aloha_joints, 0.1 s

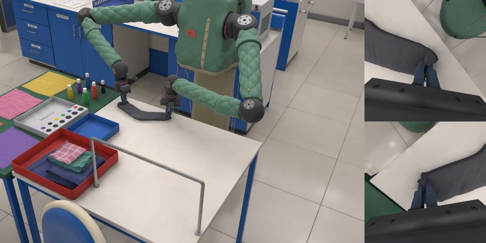R joints 54 76 -88 137 59 -67 87, 446 -321 17, 4 11 -99, 38 92 12, 6. L joints 66 30 -103 133 52 -83 142, 424 -31 17, 7 -10 -99, -57 81 -12, 7. Torso joints 728. Base. Camera 2056 918 1242, -74 -39 -56, -49 87 4
[1.150, 0.519, -1.789, 2.318, 0.909, -1.443, 2.474, 0.06, 0.936, 1.333, -1.540, 2.395, 1.025, -1.177, 1.525, 0.06, 0.728, 0.000, 0.000, 0.000]

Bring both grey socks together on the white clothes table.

[1.162, 0.525, -1.775, 2.335, 0.930, -1.458, 2.477, 0.06, 0.948, 1.340, -1.525, 2.413, 1.045, -1.196, 1.526, 0.06, 0.727, 0.000, 0.000, 0.000]
